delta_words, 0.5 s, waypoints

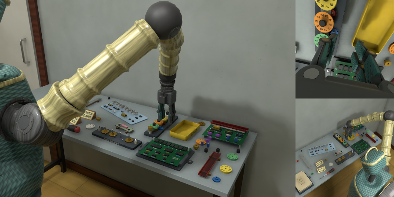R 92 620 1266, 0 100 0, 83 0 -56, 44. Base. Camera 715, 0 38 93, 100 0 0

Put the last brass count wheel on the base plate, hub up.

R right 180 down 5 away 90 tipaway 0 B500500500
